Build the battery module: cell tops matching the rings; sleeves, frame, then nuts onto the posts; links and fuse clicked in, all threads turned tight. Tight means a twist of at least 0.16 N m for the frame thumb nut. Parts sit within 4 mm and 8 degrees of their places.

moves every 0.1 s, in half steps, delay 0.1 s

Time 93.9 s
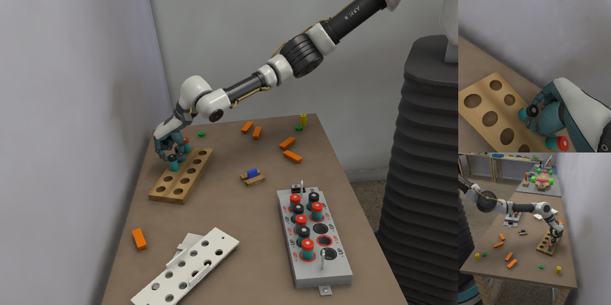C533 R441647478501600500400501504013t515528624i515567625m506544574r490540566l478539559e542587504

Rt500504499i501495499
Rt501509497i502490497m500500497r500500497l501500498
Rt501513496i502485496
Rm500500497r500500497l501500497
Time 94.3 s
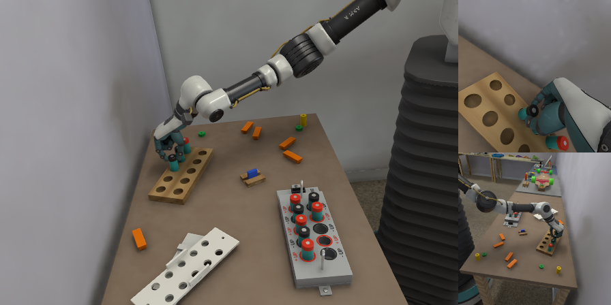C533 R441647478501600500400501504011t515529624i515565625m506544573r490540566l479539559e542587504

Rt501514496i502486496m500500497r500500497
Rm500500497r500500497l500500498
Rm500500497r500500497l500500498
hold
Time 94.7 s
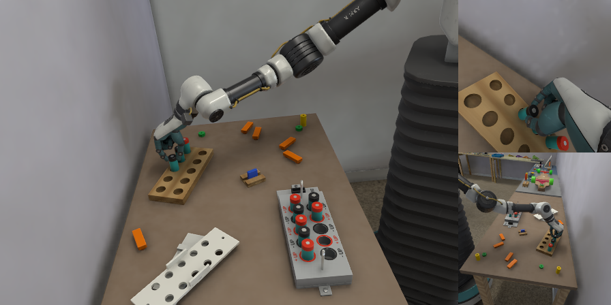C533 R441647478501600500400501504010t515529624i516564625m507544569r490540562l479540556e542587504

R504488499m500500497r500500497l500501498
R504474499
R504450499
R508424498499498503500m500500497r500501498l500501498
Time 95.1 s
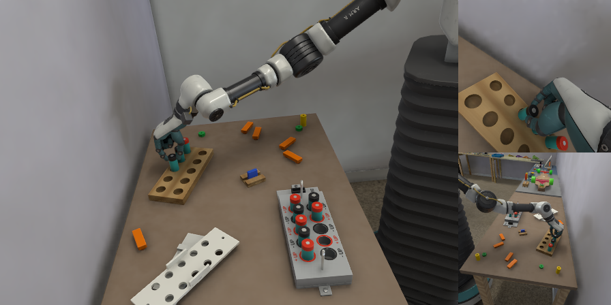C533 R441646478501600500400501504010t515529624i516564625m507544566r490540559l479540553e542587505

R525408486498494501500
R548410468500488500500
R572428450500482500500m500501499r499502499l500501499
R589452436500478500500
